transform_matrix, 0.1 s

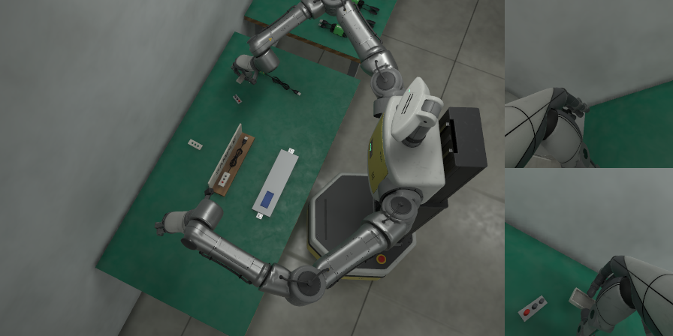R 620 -443 69, 3 -2 -100, 83 -56 4, 10, tips 16 31 122, 19 68 124, 7 47 76, -11 44 67. L 775 275 299, 0 0 -100, -100 0 0, 104, tips 9 10 133, 25 -112 135, 6 -113 135, -11 -113 131. Camera 505 637 1780, 3 -36 -93, -100 -4 -1
right matrix: 0.563 0.826 0.033 0.620 0.826 -0.563 -0.022 -0.443 0.000 0.039 -0.999 0.069; gripper: 0.010; thumb: 0.016 0.031 0.122; index: 0.019 0.068 0.124; middle: 0.007 0.047 0.076; ring: -0.011 0.044 0.067
left matrix: 0.000 -1.000 -0.002 0.775 -1.000 0.000 0.002 0.275 -0.002 0.002 -1.000 0.299; gripper: 0.104; thumb: 0.009 0.010 0.133; index: 0.025 -0.112 0.135; middle: 0.006 -0.113 0.135; ring: -0.011 -0.113 0.131

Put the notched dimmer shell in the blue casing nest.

right matrix: 0.563 0.826 0.029 0.616 0.826 -0.563 -0.021 -0.426 -0.001 0.036 -0.999 0.110; gripper: 0.007; thumb: 0.017 0.033 0.122; index: 0.019 0.066 0.123; ring: -0.011 0.045 0.067
left matrix: 0.000 -1.000 -0.001 0.775 -1.000 0.000 0.001 0.275 -0.001 0.001 -1.000 0.299
